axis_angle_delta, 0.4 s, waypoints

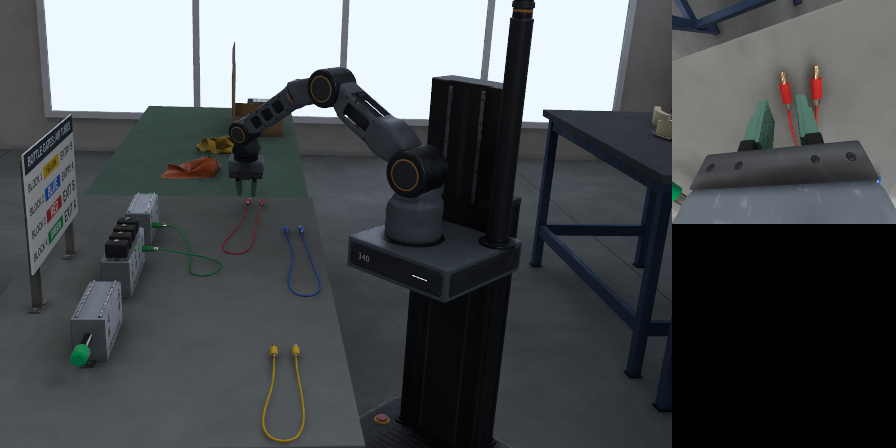R 97 -588 47, -15 -14 -98, -70 72 1, 30. Base. Camera 1536 1131 699, -69 -65 -32, -70 72 4

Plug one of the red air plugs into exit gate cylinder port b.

position: -0.4 0.1 -3.0; rotation: 0.11 0.02 -0.99 0.4
base: 0.0 0.0 0.0
